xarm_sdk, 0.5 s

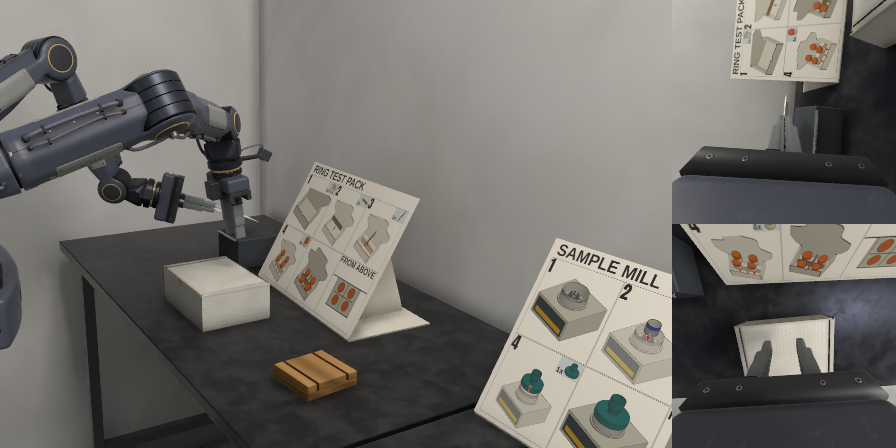R 613 -1 165, 14 0 -99, 0 -100 0, 35. L 659 238 157, 87 -42 -24, -26 0 -96, 0. Base. Camera -20 -1374 587, 52 81 -26, 84 -54 2
right.set_servo_cartesian([612.6, -1.1, 165.2, -179.9, -8.2, -0.1])
right.set_gripper_position(267)
left.set_servo_cartesian([659.0, 238.4, 156.6, -103.8, -6.4, -114.3])
left.set_gripper_position(1)
base.move(0.0, 0.0, 0.0)

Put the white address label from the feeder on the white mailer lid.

right.set_servo_cartesian([612.7, -1.2, 165.2, -179.8, -8.2, -0.1])
left.set_servo_cartesian([575.6, 143.0, 151.1, -103.8, -6.3, -114.4])
left.set_gripper_position(0)
base.move(0.0, 0.1, 0.0)
